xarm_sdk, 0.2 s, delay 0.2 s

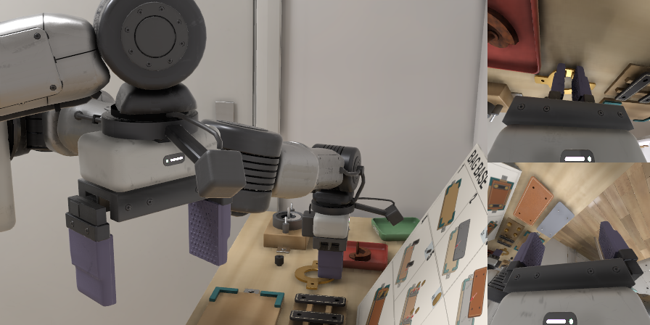R 581 38 268, 0 0 -100, 0 -100 0, 94. L 317 577 19, 0 0 -100, 58 -82 0, 16. Base. Camera 979 -241 473, -71 66 -25, 68 73 0
right.set_servo_cartesian([581.5, 38.4, 268.1, -180.0, 0.0, 0.0])
right.set_gripper_position(850)
left.set_servo_cartesian([317.3, 577.3, 18.7, -179.9, 0.1, 35.4])
left.set_gripper_position(141)
base.move(0.0, 0.0, 0.0)

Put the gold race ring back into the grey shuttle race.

right.set_servo_cartesian([581.6, 38.6, 268.2, -180.0, 0.0, 0.0])
left.set_servo_cartesian([283.0, 599.9, 71.2, -179.9, 0.1, 35.4])
left.set_gripper_position(0)
base.move(0.0, -0.1, 0.0)
